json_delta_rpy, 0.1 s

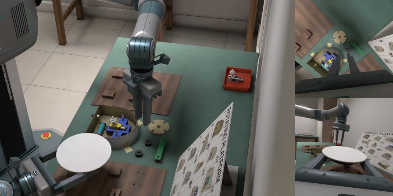R 658 -204 97, 31 95 0, 95 -31 0, 114. L 688 30 95, -1 0 -100, 98 -18 -1, 29. Base. Camera 1410 -852 1093, -48 61 -63, 79 61 -2

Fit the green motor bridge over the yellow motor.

{"right": {"position": {"x": 0.1, "y": 0.2, "z": -0.7}, "grip": 0.87}, "left": {"position": {"x": 14.6, "y": 3.4, "z": -4.9}, "rotation": {"roll": -0.2, "pitch": 0.2, "yaw": 7.7}}}
